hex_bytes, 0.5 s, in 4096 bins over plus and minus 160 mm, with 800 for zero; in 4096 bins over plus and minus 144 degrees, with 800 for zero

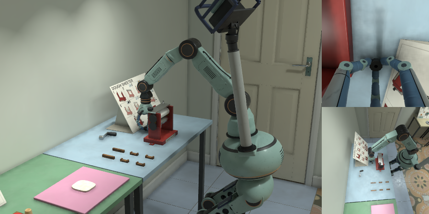R -90 806 2174, 1 100 -1, -63 1 78, 24, tips 0 -19 146, 18 11 146, -17 10 146. Base. Camera 835, 0 30 95, 100 1 0

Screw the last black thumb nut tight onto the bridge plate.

6F39253ED7B68076FAEF9800800800800800800800800800800800800
